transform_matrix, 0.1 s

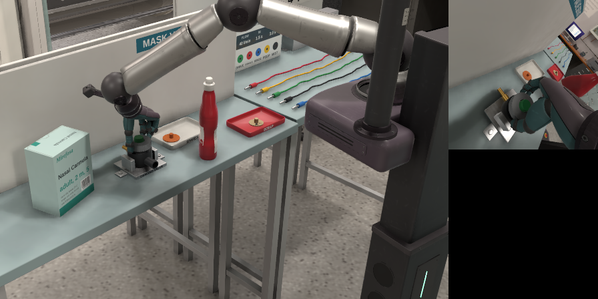R 520 404 971, 0 0 -100, 53 -85 0, 62, tips 16 8 125, 24 84 126, 6 85 125, -10 43 56, -22 42 51. Base. Camera -785 1077 1784, 70 -51 -50, -58 -81 3
matrix: 0.847 0.531 0.003 0.520 0.531 -0.847 0.002 0.404 0.003 0.000 -1.000 0.971; gripper: 0.062; thumb: 0.016 0.008 0.125; index: 0.024 0.084 0.126; middle: 0.006 0.085 0.125; ring: -0.010 0.043 0.056; little: -0.022 0.042 0.051
base: 0.000 0.000 0.000

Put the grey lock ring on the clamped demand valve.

matrix: 0.429 0.903 0.001 0.519 0.903 -0.429 0.002 0.404 0.002 0.000 -1.000 0.972; gripper: 0.066; thumb: 0.016 0.006 0.125; index: 0.024 0.087 0.126; middle: 0.006 0.087 0.125; little: -0.021 0.041 0.052
